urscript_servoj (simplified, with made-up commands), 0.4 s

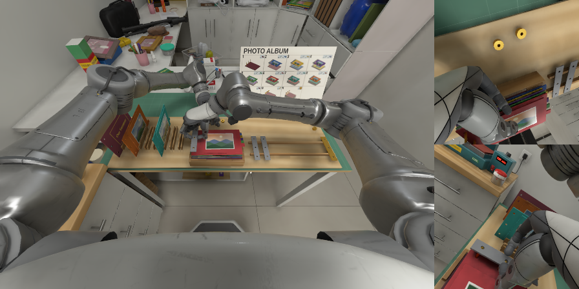R joints 63 38 -62 125 78 -55 5, 462 84 104, -10 16 -98, -1 99 16, 6, tips 17 36 122, 19 67 124, 7 49 68, -11 47 60. L joints 81 27 -100 47 -31 99 -132, 549 -2 102, -92 -38 1, 1 2 100, 5, tips 16 -36 134, 17 -66 135, 7 -47 80, -11 -43 71. Torso joints 621. Base. Head 0 55. Camera 129 0 540, 57 0 -82, 0 -100 0
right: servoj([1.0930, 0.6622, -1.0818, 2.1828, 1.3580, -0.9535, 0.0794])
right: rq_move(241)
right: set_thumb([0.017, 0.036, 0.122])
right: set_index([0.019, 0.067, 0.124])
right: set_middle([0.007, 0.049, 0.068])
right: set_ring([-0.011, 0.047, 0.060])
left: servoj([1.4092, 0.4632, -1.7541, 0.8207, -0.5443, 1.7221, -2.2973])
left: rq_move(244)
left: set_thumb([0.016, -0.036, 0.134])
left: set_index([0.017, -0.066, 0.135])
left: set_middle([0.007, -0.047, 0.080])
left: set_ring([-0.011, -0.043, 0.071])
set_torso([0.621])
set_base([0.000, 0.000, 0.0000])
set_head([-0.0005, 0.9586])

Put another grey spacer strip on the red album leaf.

right: servoj([1.0882, 0.6593, -1.0863, 2.1792, 1.3516, -0.9507, 0.0762])
right: rq_move(255)
right: set_thumb([0.018, 0.043, 0.120])
right: set_index([0.020, 0.058, 0.120])
right: set_middle([0.007, 0.048, 0.068])
right: set_ring([-0.011, 0.046, 0.060])
set_base([0.000, 0.000, 0.0002])
set_head([-0.0009, 0.9576])
